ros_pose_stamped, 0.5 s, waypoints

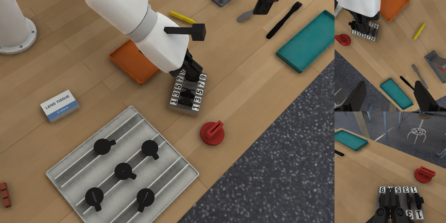R 453 -35 83, 60 48 -64, 62 -78 0, 1. L 445 129 219, 1 -4 -100, -84 54 -3, 89. Camera 712 -358 668, -30 31 -90, 60 79 7
right_pose: {position: {x: 0.4534, y: -0.0349, z: 0.0826}, orientation: {x: -0.855, y: -0.299, z: -0.399, w: 0.140}}
right_gripper: {position: 0.0013}
left_pose: {position: {x: 0.4449, y: 0.1287, z: 0.2191}, orientation: {x: 0.478, y: -0.878, z: 0.019, w: 0.006}}
left_gripper: {position: 0.0890}

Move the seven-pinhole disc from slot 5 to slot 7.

right_pose: {position: {x: 0.4529, y: -0.0355, z: 0.0700}, orientation: {x: -0.855, y: -0.299, z: -0.399, w: 0.140}}
right_gripper: {position: 0.0113}
